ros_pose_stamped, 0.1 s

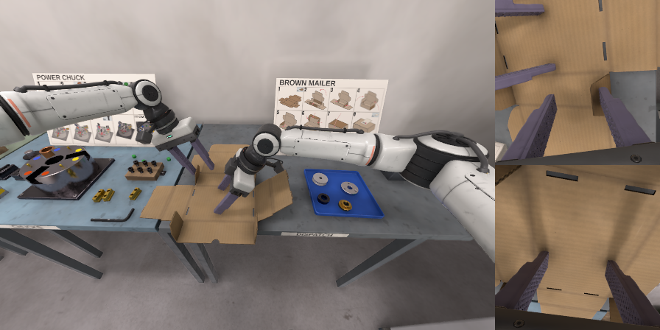R 471 48 19, 5 51 -86, -100 10 0, 80. L 564 109 67, -4 -36 -93, 10 93 -36, 60. Base. Head -5 43. Camera 151 -8 455, 73 -7 -68, -9 -100 0
right_pose: {position: {x: 0.4712, y: 0.0484, z: 0.0191}, orientation: {x: -0.649, y: 0.713, z: 0.178, w: 0.197}}
right_gripper: {position: 0.0796}
left_pose: {position: {x: 0.5642, y: 0.1087, z: 0.0673}, orientation: {x: -0.054, y: -0.981, z: 0.185, w: 0.010}}
left_gripper: {position: 0.0599}
base: {forward: 0.0000, left: 0.0000, turn_left: 0.000}
head: {pan: -0.092, tilt: 0.752}

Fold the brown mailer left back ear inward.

right_pose: {position: {x: 0.4711, y: 0.0485, z: 0.0093}, orientation: {x: -0.649, y: 0.715, z: 0.174, w: 0.194}}
left_pose: {position: {x: 0.5632, y: 0.0917, z: 0.0397}, orientation: {x: -0.054, y: -0.984, z: 0.170, w: 0.009}}
base: {forward: 0.0000, left: 0.0001, turn_left: 0.000}
